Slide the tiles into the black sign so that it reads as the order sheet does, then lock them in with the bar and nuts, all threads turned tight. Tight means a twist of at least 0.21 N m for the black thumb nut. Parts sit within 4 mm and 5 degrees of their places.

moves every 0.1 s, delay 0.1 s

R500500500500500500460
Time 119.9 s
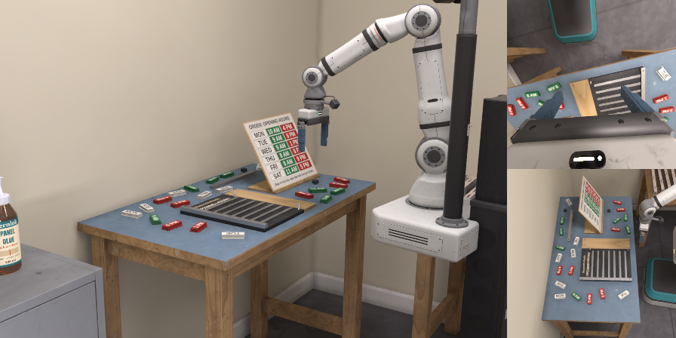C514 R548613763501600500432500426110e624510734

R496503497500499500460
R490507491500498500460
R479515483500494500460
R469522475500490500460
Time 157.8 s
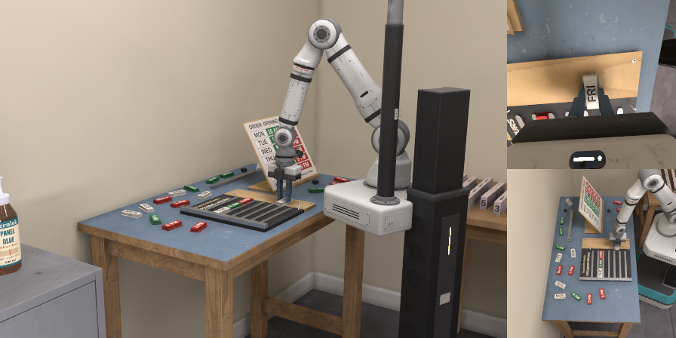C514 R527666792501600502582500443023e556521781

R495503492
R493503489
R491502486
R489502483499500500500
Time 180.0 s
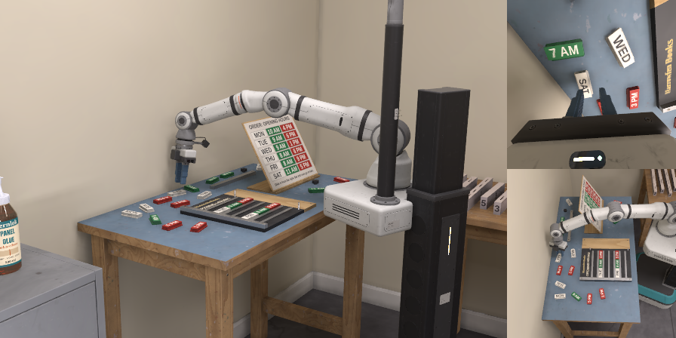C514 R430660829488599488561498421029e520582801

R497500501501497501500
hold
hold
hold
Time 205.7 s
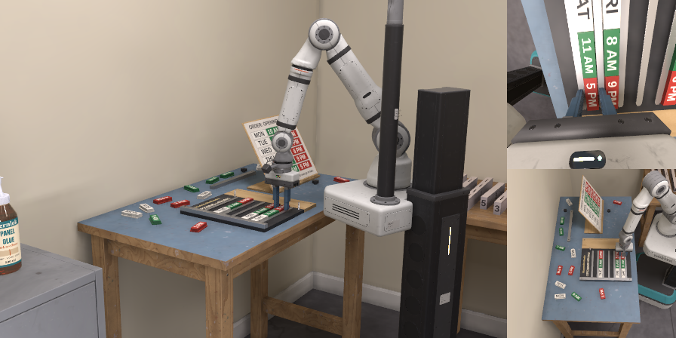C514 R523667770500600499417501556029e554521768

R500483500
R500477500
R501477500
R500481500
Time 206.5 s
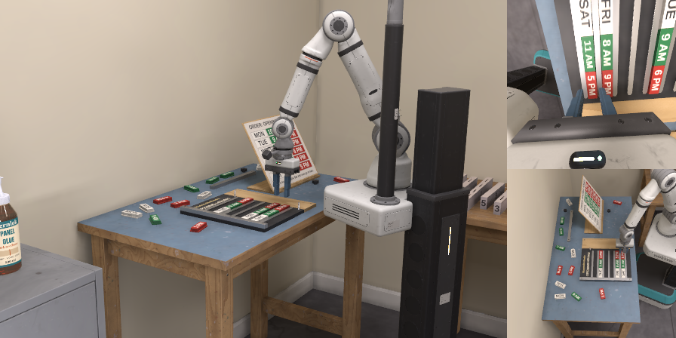C514 R523655770500600499417501556029e565514767

hold
B502500505
B508500518
B515501538
R499500500 B522501559
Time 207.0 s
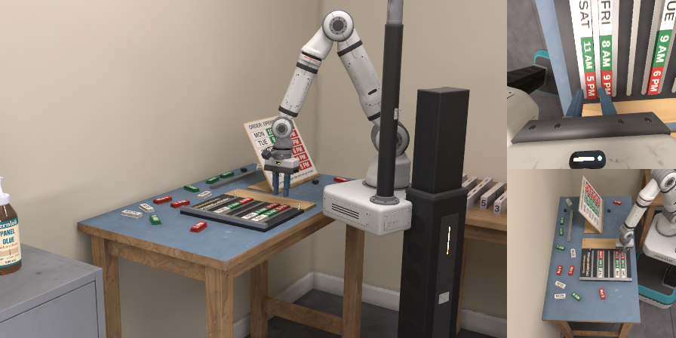C514 R522655770500600499417500555029e564514767

R499500499 B527502574
B530503581
B529503582
B524502572
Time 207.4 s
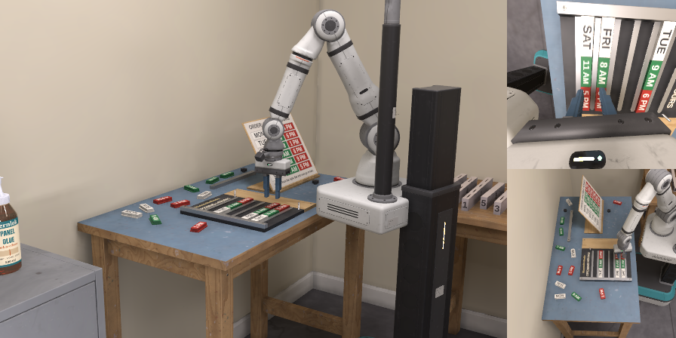C514 R513655762500600499408501540029e555514767

B516503555
hold
hold
R501500501
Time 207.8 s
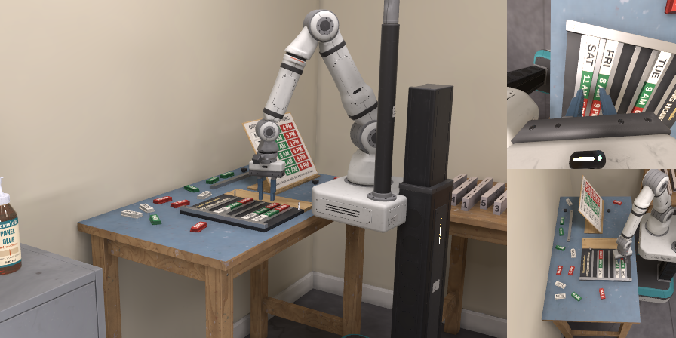C514 R510655758500600499405501532029e552514766

hold
hold
hold
hold
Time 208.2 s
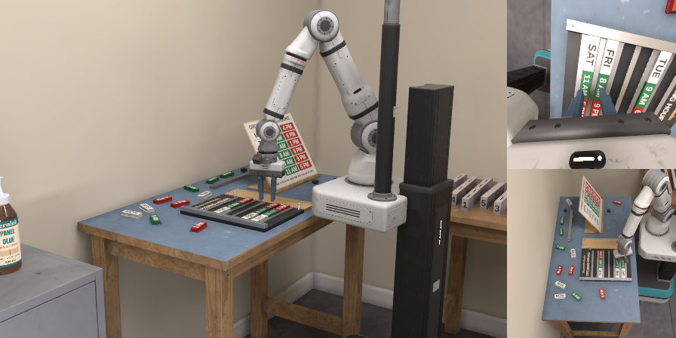C514 R511655758500600499405501532029e552514766

hold
hold
R490500501500498500511 B500500500
R479501501500494501500
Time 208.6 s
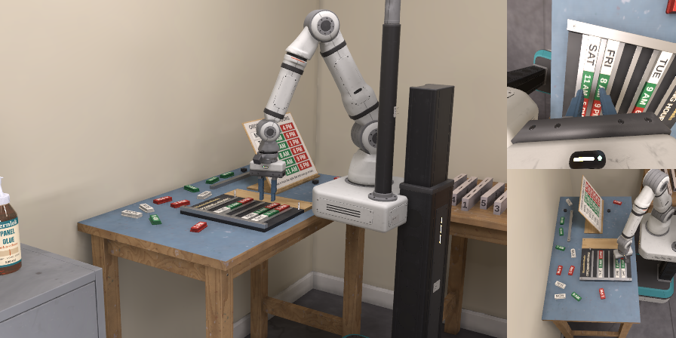C514 R510655758500600499405500531029e551514766

R461502502501488501500
R449502502502482502500
R439502502502478503500
R434502503502476503500
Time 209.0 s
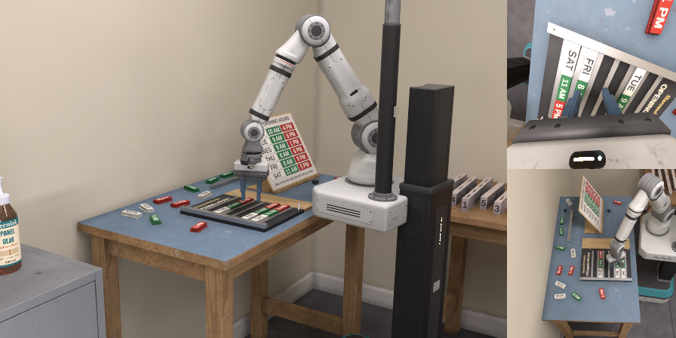C514 R494656759498600500401498513040e545518766

R432502503503475503500
R432502503503475503500
R433502503503476503500
R433502503503476503500
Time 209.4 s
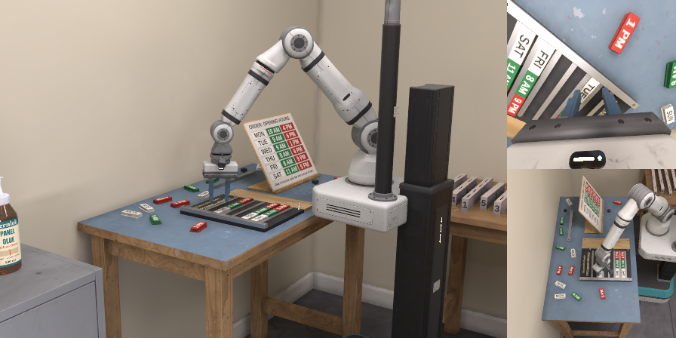C514 R467657760495600503402496478040e532527766

R433503503503476503500
R432503503504475502500
R432502503504475502500
R432502502504476502500
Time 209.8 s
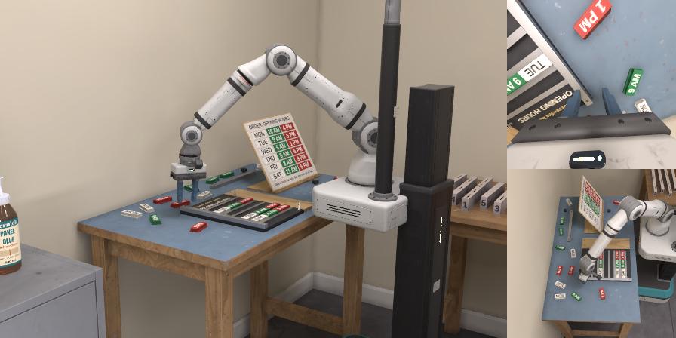C514 R440658762491600505416495447040e519540766

R433502502504476503500
R435503503505476503500
R441503503504479502500
R450503502504482502500
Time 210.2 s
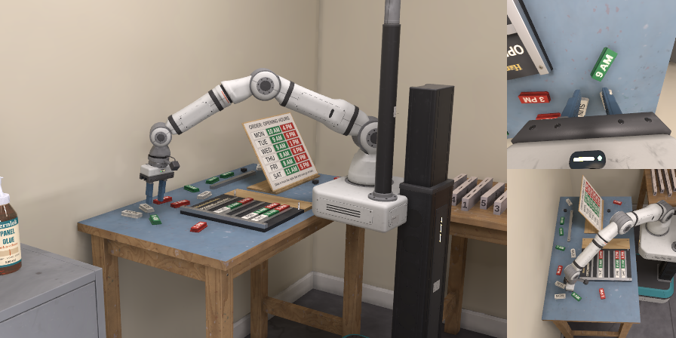C514 R410659764487599507441498420040e504567767

R463504501503487501500
R476504500502491501500
R488503500
R495500500
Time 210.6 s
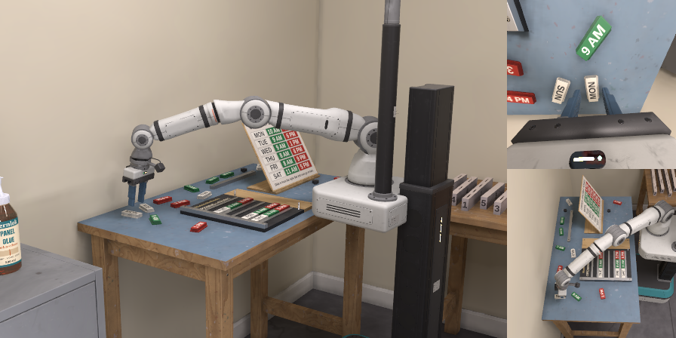C514 R399661764486599508452500412040e499585767

R499499500500500501500
hold
hold
hold
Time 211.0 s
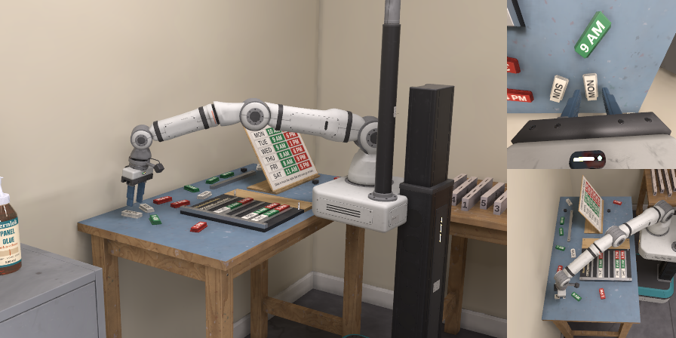C514 R399660764485598508452500412040e499585767

R500503501
R499507502
R499512502
R500515502
R500515501
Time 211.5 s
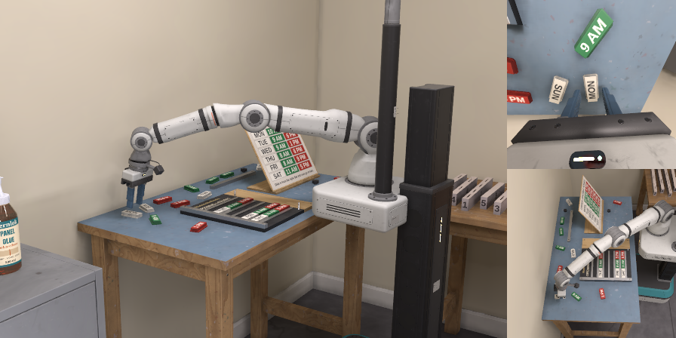C514 R399663765485598508452500412040e498587767

R500512500
R500509500
R500507500
hold
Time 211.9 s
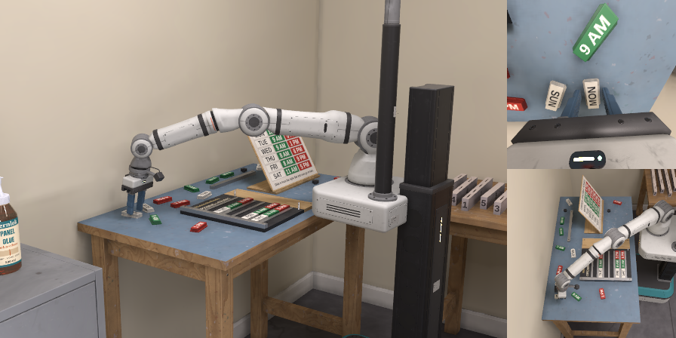C514 R399669765485598508452500412040e498590767

R500501500
hold
hold
R500500500500500500460
hold
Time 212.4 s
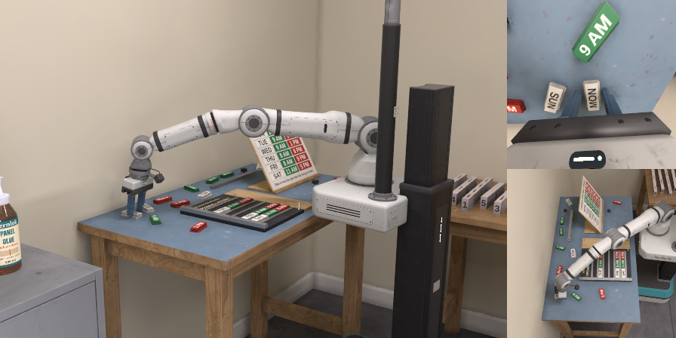C514 R399669765485598508452500412040e498591767

hold
hold
hold
hold
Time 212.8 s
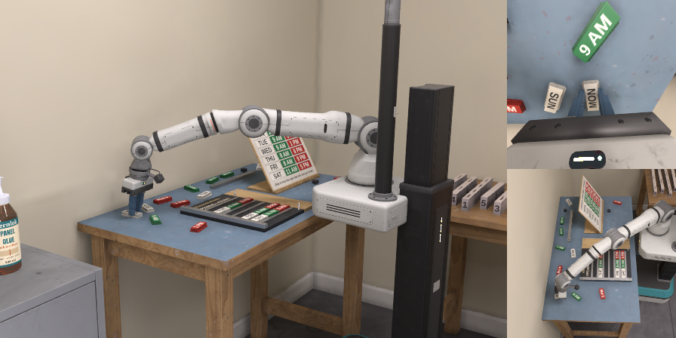C514 R399669765485598508452500412023e498591767

R501495500
R502486501
R509481505500497500500
R523483513500491499500
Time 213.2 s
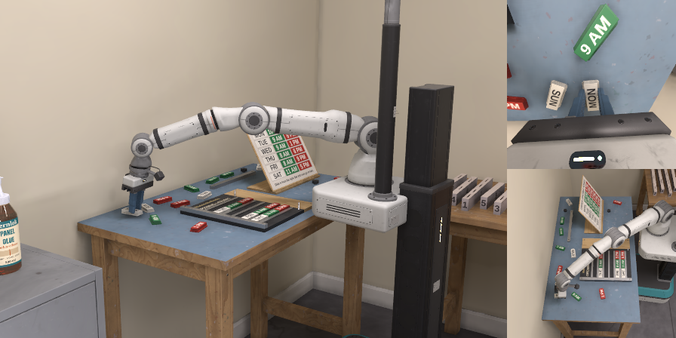C514 R400665766485598508453500411023e499585768

R535487519500486499500
R546489524500482498500
R553490528500479498500
R557492530500477497500
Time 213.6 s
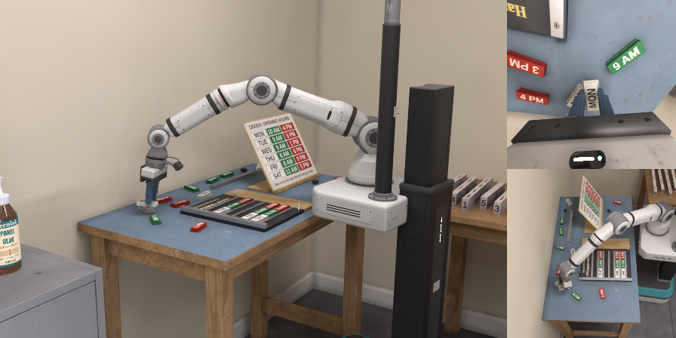C514 R417661775484599504476500403023e507558773

R559493531500476498500
R558495531500476498500
R558495531500476498500
R558496531500476498500
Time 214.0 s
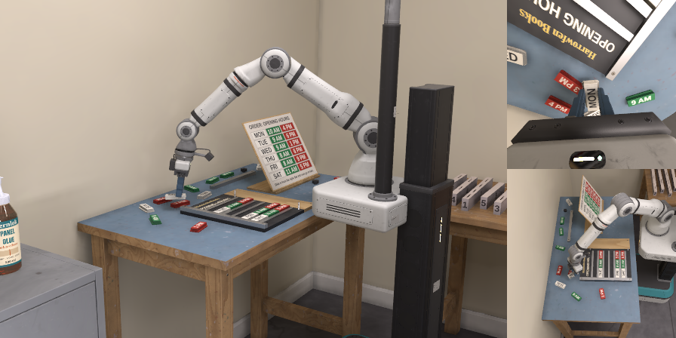C514 R440658787486599499509500400023e519540781

R558496531500476499500
R557497531500476499500
R557498531500476499500
R557499532500475500500
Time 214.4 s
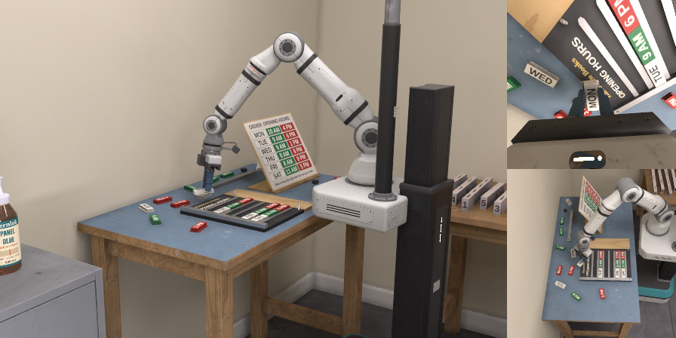C514 R461657797487599494538500407023e528532787

R557499532499475500500
R557500532499476501500
R554503531500477501500
R547509527500479501500
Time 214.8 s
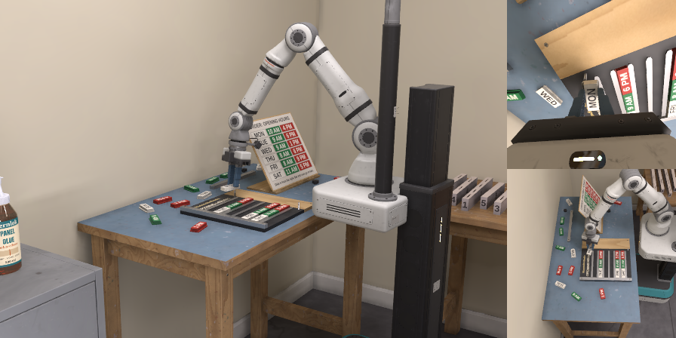C514 R484657809488599489566499425023e539524795

R538514521500482500500
R524517514500487500500
R513516507500492500500
R504510502
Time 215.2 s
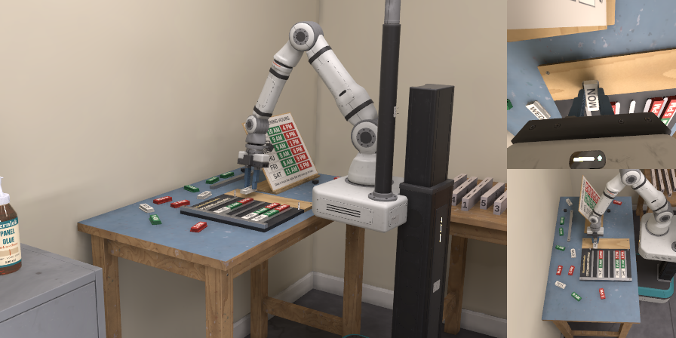C514 R497662817490598486581500442023e544523803

R501504500
hold
hold
R499503500501499500500
R499505499501499499500
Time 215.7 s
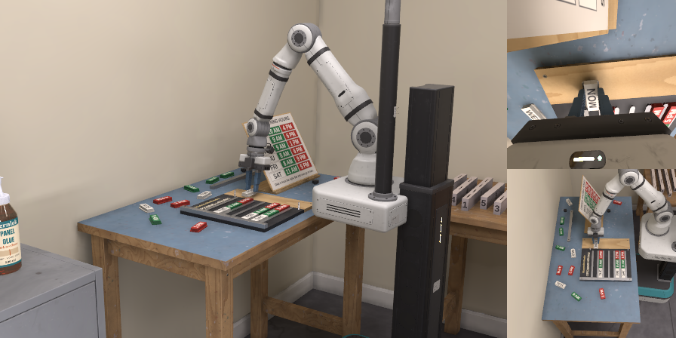C514 R498664817490599486582500443023e542525804

R498506498501500499500
R498505497
R497503496
R496503494
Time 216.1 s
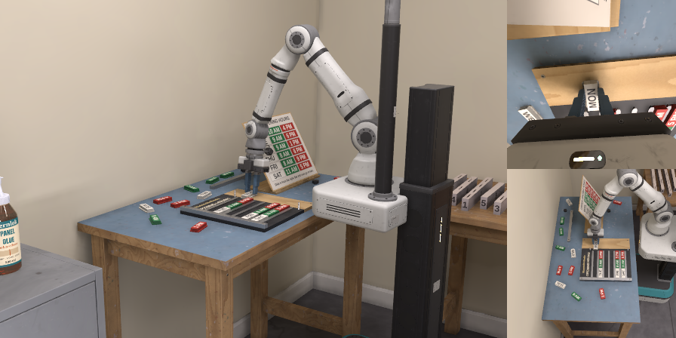C514 R497666816491599487582500443023e540526804

R494502491
R493502489
R491502486
R489501484500500500500
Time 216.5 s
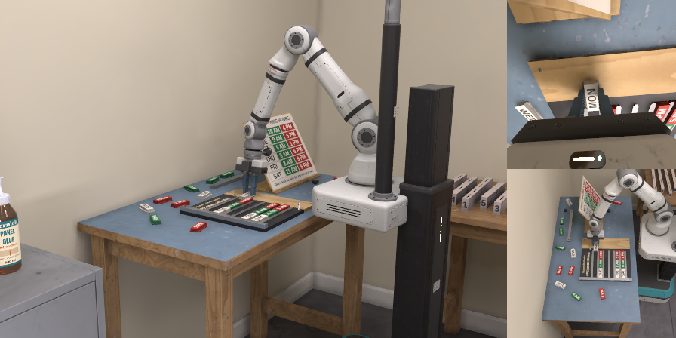C514 R495666813491599487582500443023e539526802

R488501481
R488501480499500500500
R488501480
R488501482
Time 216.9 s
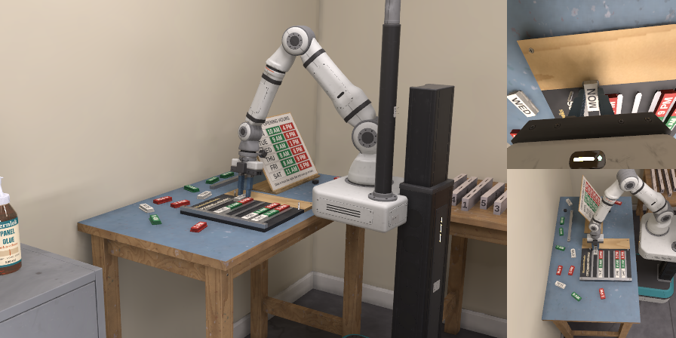C514 R491666806491599486582500443023e537527798

R489501484
R492501487
R495500492
hold
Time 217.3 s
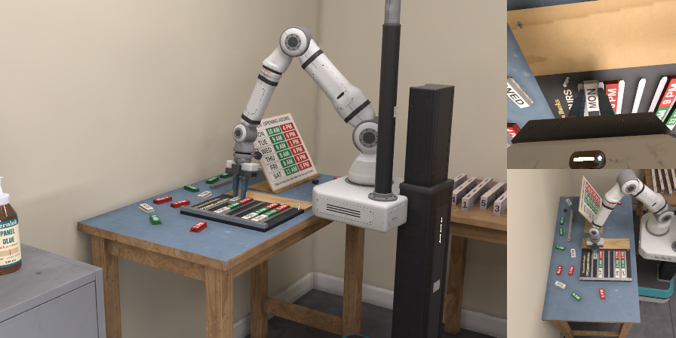C514 R486666800491599486583499444023e534528795

hold
hold
R501501500500500500510
R501501500500500500506
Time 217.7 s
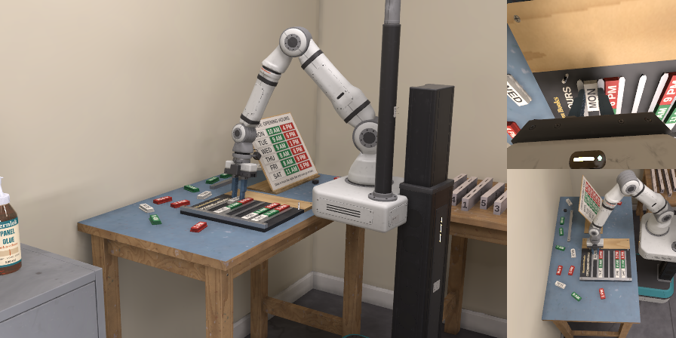C514 R486666799491599486583499444023e534528794

hold
hold
R499495501
R497486503
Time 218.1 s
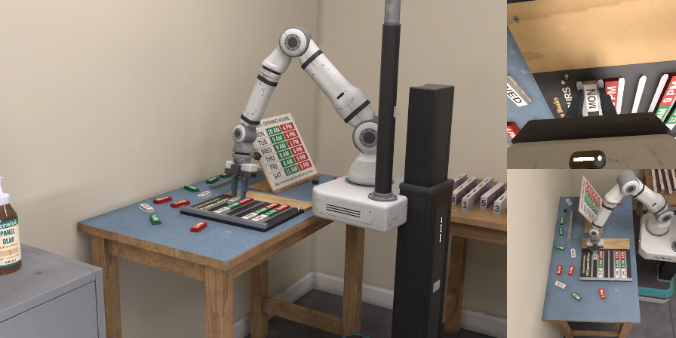C514 R486667799491599486583499444029e534528794

R488481514501499500500
R474484531503498500500
R465491546505497499500
R464496554506496498500
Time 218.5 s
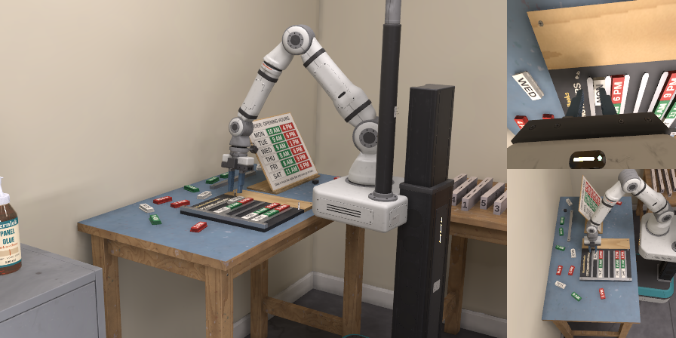C514 R479660808491599488583501445029e535528797

R470498555506496499500
R477499554506497499500
R482501555506497499500
R483502560507496498500
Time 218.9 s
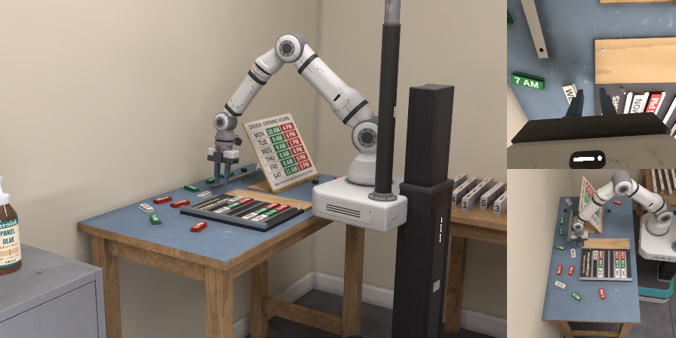C514 R469660827494600495586503449029e531534804

R483501564507496498500
R482500566507496498500
R482499563506496499500
R484499556506496499500
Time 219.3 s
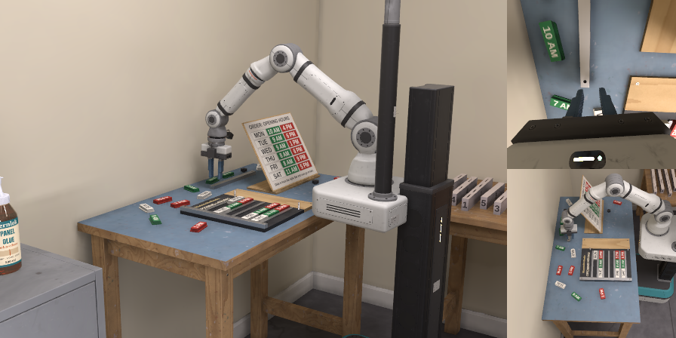C514 R462660852497600503589504454029e527544814

R487500544505497499500
R490501531504498499500
R494502518
hold
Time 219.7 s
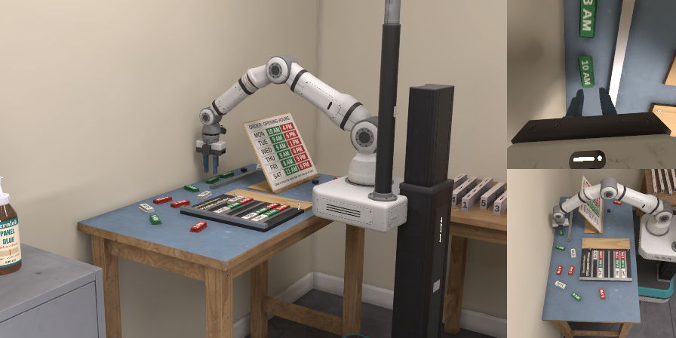C514 R457660871499600509591505458029e524554822

hold
hold
hold
R500506501500500500511
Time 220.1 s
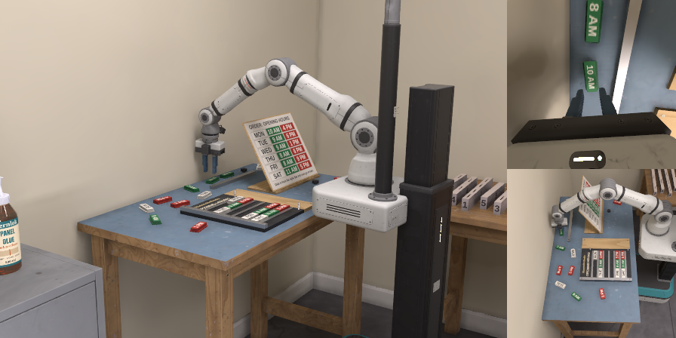C514 R456660873499599510591505459029e524555823

R500511501
R500517501
R499518500
R500515500
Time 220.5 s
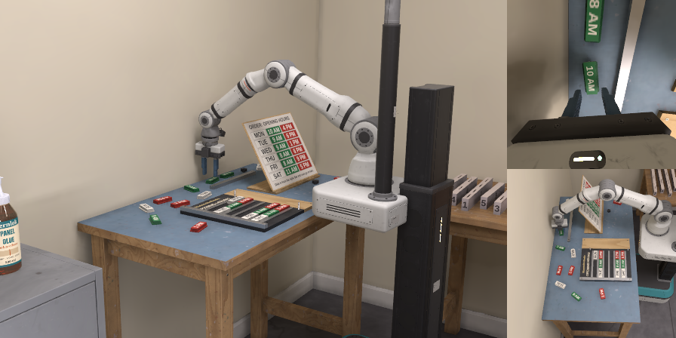C514 R456664874499600510591505459040e523558824

R500511500
hold
hold
hold
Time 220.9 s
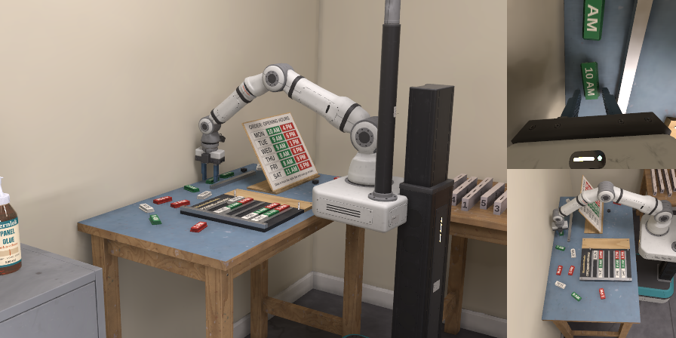C514 R456669874499600510591505459040e522561825

hold
R500500500500500500460
hold
hold
hold
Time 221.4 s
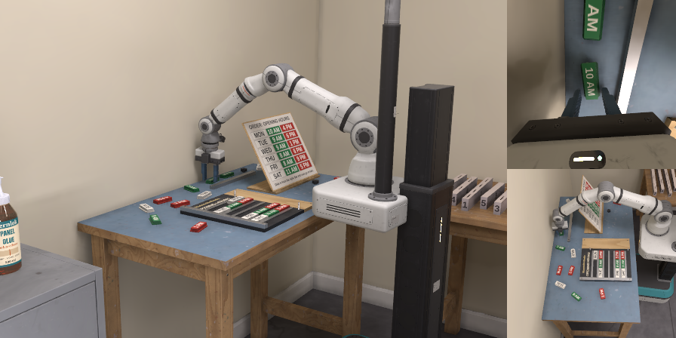C514 R456669874499600510591505459029e522561825

hold
hold
R500498499
R500491499
R501483499500501500500
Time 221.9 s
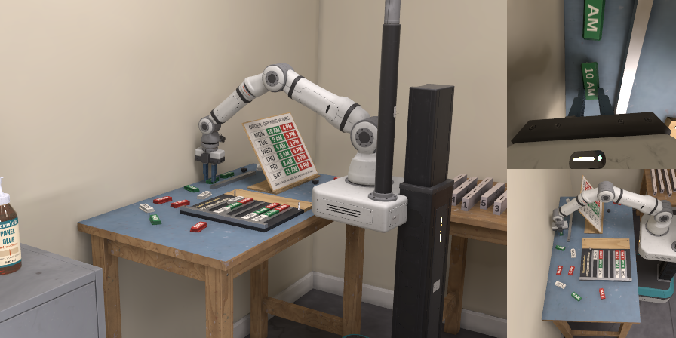C514 R456669873499600510591505459023e522560824

R501479496500508501500
R502481492499517501500
R503483485498525502500
R505487479497531502500
